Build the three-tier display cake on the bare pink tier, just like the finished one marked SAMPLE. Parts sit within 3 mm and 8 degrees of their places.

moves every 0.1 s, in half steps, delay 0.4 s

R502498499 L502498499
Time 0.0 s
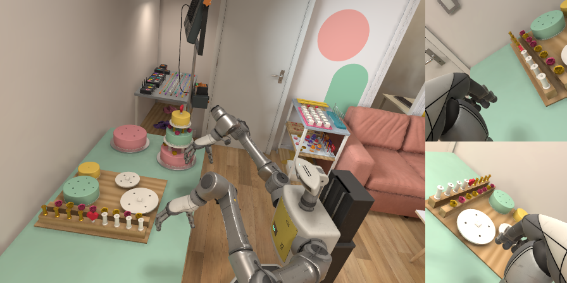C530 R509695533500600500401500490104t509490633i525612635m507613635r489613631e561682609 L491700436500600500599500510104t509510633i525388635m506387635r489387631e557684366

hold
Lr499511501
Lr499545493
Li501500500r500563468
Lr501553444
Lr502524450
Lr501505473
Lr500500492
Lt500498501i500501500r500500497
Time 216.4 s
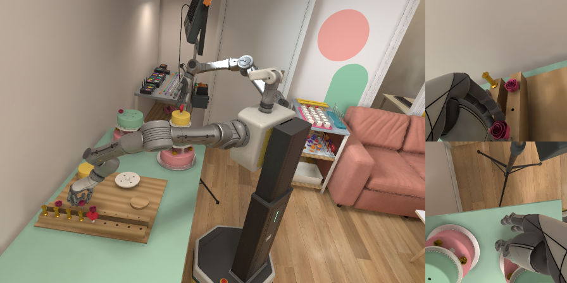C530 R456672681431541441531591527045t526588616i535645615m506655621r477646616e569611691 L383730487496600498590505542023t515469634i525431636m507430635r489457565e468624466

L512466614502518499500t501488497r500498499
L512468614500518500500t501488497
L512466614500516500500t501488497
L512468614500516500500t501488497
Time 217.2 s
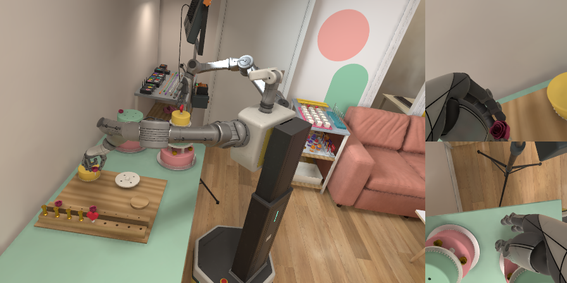C530 R456672681431541441531591527045t526588616i535645615m506655621r477646616e569611691 L386714530496600499597504522022t515469634i526431635m507431635r489453560e461629472

L511468612501518502500t501488497
L512468614501518502500t501488497
L512468614500516500500t501488497
L512468614500516500500t501488497
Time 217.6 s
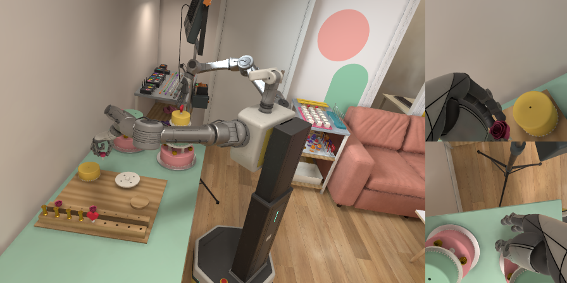C530 R456672681431541441531591527045t526588616i535645615m506655621r477646616e569611691 L388707553496600499600504509022t515469634i526431635m507431635r489453560e454635481

L511466615500518500500t501488497
L512466614501518502500t501488497
L514466612501518502500t501488497
L514468612501518502500t501488497
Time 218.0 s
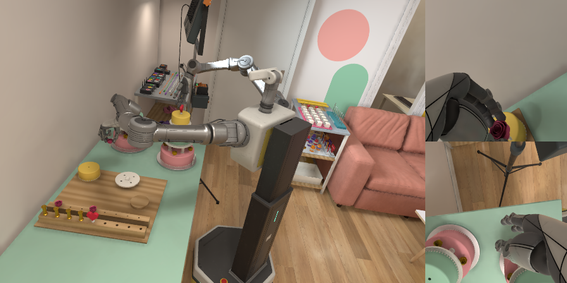C530 R456672681431541441531591527045t526588616i535645615m506655621r477646616e569611691 L390701577496600500600504497022t515469634i526431635m507431635r489453560e446640495

L511468612501516502500t501488497
L511468612501516502500t501488497
L512470614501518502500t501488497
L514472615501518502500t501488497
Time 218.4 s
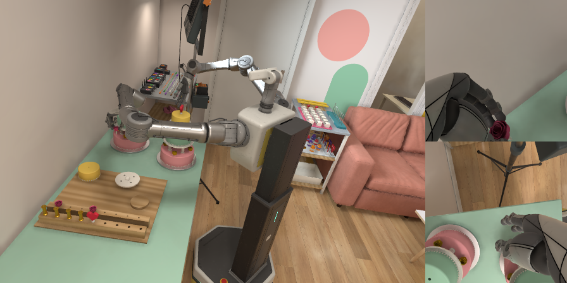C530 R456672681431541441531591527045t526588616i535645615m506655621r477646616e569611691 L392695600496600500599504484022t515469634i526431635m507431635r489453560e440643513

L514478615501518502500t501488497
L514482615501518502500t501488497
L511486615501518502500t501488497
L511488615501516502500t501488497
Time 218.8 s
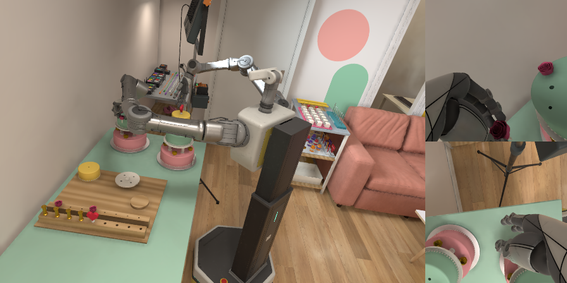C530 R456672682431541441531591527045t526588616i535645615m506655621r477646616e569611691 L393689624496600501596504472022t515469634i526431635m507431635r489453560e438643532

L512492614501516502500t501488497
L513498605501516502500t501488497
L510512576503512503500t501488497
L505524545503508503500t501488497
